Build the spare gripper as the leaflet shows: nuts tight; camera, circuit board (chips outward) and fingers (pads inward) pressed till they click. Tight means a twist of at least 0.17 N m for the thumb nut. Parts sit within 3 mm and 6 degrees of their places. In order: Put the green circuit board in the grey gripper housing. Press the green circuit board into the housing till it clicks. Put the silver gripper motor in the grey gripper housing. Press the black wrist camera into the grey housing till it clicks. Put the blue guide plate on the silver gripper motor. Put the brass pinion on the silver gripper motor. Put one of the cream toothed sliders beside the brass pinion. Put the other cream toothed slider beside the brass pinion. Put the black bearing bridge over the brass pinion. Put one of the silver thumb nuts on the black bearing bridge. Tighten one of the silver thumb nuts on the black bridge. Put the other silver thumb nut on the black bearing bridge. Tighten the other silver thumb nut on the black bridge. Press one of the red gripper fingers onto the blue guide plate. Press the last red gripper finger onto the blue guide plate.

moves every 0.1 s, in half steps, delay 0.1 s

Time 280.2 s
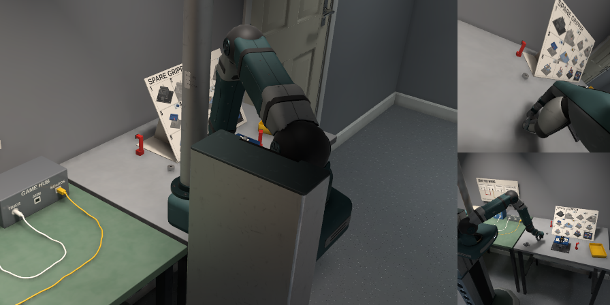C529 R490744642486599497484500599001t515532624i517553626m507544566e517611582

hold
hold
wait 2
R500506500
R500512500
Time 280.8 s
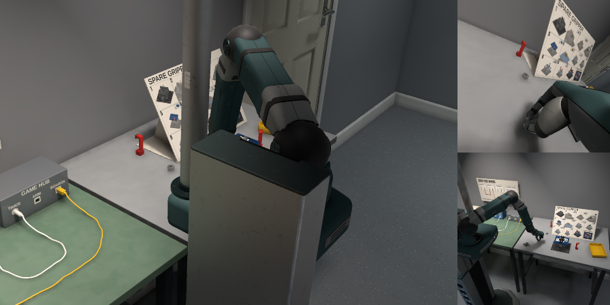C529 R490744642486599498484500599001t515532624i517553626m507544566e517611583

R500516500
R500514500
R500510498
Rt501503499i500497499m500500501
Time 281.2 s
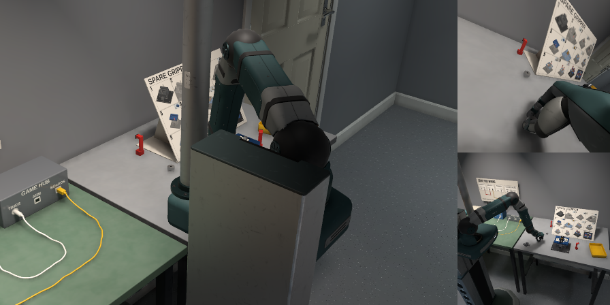C529 R490747642486599497484500599001t515532624i517553626m507544566e517613583

Rt500501500i500499500
Rt500499500i500501500m500500499
Rt500497500i500503500m500500499
Rt500495500i500505500
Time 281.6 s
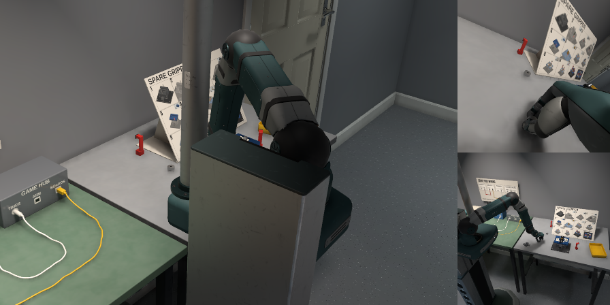C529 R490747642486599498484500599003t515531624i517554626m507544566e517614583

Rt500484500i499522499m500500504
Rm500500505
Rt500491500i499515499
Rt500499500m500500505
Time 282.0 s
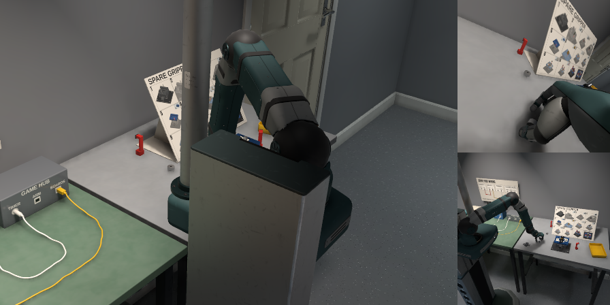C529 R490747642486599498484500599026t515517625i516573625m507544570e517614583

hold
R502498500
R508492499t500501500
R512486498500502500500
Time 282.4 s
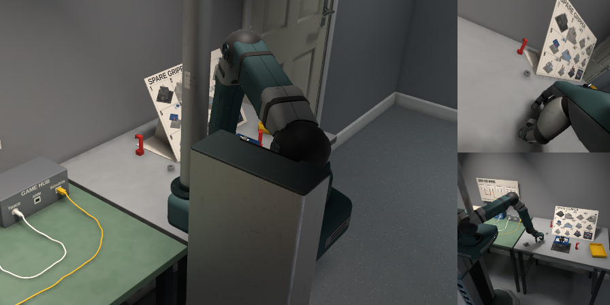C529 R490747642486599498484500599027t515518625i515575625m507544573e517614583

R510488503
R503496509
R498500514
R498500514
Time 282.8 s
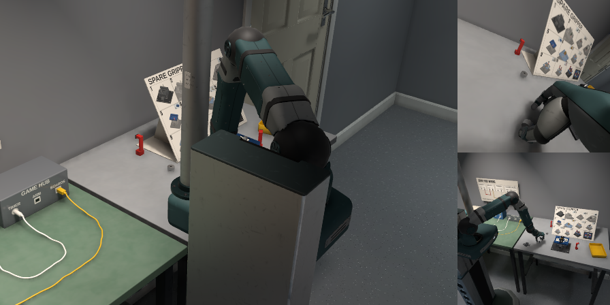C529 R491745643486599498485500599026t515518625i515575625m507544574e518612583

R498498512
R498498512
R498500510
R498500510
